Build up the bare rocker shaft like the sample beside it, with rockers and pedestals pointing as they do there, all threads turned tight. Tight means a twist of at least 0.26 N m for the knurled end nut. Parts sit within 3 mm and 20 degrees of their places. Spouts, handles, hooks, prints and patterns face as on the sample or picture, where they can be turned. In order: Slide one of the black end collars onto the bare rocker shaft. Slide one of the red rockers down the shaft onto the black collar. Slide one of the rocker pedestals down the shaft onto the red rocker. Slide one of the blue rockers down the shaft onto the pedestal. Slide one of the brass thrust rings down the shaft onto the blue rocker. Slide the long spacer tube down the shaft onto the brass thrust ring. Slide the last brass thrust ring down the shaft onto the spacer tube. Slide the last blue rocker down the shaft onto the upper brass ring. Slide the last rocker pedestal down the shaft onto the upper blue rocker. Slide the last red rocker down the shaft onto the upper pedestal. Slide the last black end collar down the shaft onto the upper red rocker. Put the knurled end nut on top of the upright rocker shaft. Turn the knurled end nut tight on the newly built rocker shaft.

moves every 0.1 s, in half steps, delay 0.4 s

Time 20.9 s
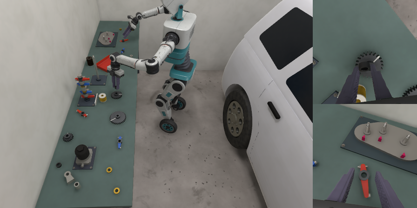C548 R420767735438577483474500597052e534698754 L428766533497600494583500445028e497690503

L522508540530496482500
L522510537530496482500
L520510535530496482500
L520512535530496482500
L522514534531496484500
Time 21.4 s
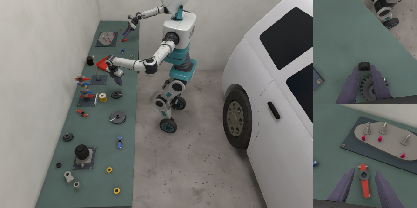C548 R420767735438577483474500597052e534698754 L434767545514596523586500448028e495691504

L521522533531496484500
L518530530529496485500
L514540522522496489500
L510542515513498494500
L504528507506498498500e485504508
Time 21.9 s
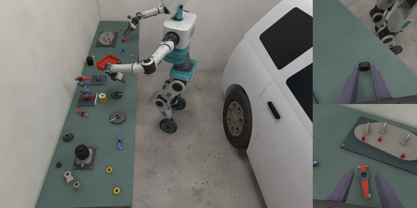C548 R420767735438577483474500597052e534698754 L440771555528582550588500452028e491694506

hold
L500498500500500500500
L502500499
hold
L500500500500500500510
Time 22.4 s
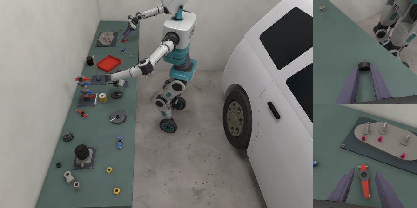C548 R420768735438577483474500597052e534698754 L443780559532571563589500454028e487696508

hold
hold
hold
hold
hold
L500500500498500501500
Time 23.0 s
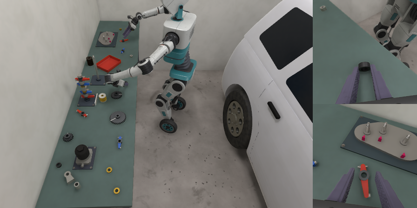C548 R420767735438577483474500597052e534698754 L443779559532571563589500454028e487696508

L501500502487500506500
L501500502475500511500
L501498502471500515500
L500498503469500516500
L500498503469500516500
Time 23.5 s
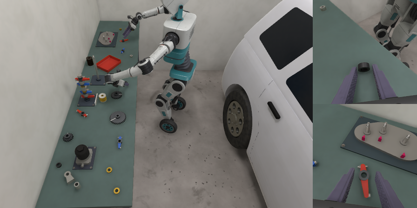C548 R420767735438577483474500597052e534698754 L443780559532572561589500454038e488695508

L501500502471500515500
L501500502471500515500
L501500502471500515500
L501500502471500515500
L501500502471500515500
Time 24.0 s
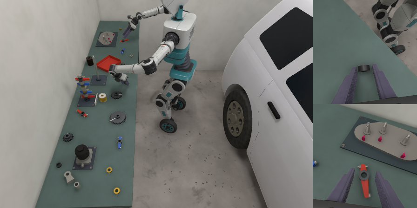C548 R420767735438577483474500597052e534698754 L443779560520591538589500454038e494692504

L500500503468500515500
L501500502468500515500
L501500502471500515500
L501502502471500515500
L501502502471500515500
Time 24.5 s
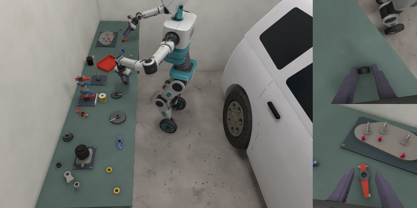C548 R420767735438577483474500597052e534698754 L444779560505599510589500454038e493692505

L501502502468500515500
L501502502468500515500
L501502502471500515500
L501500502471500515500e452512542
L500500500469500516500
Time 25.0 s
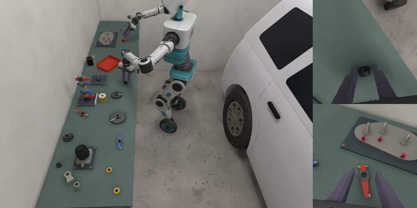C548 R420767735438577483474500597052e534698754 L444779561490598481589500454038e484695510

L500502503469500516500
L501502502472500514500
L501500502483500507500
hold
hold
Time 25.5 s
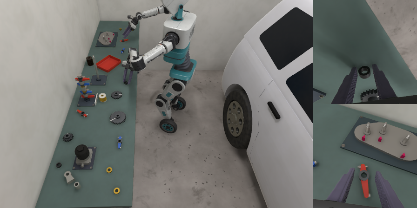C548 R420767735438577483474500597052e534698754 L444780561476585454589500454038e470700523

hold
hold
hold
L500500500500500500462
hold
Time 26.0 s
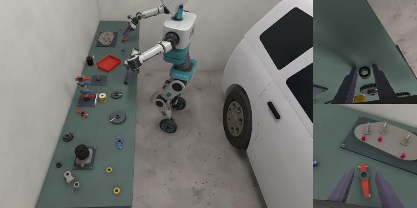C548 R420767735438577483474500597052e534698754 L444780561472579445589500454038e467702528

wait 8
L502502499
hold
hold
L497478500504494499500
L493454501507488496500
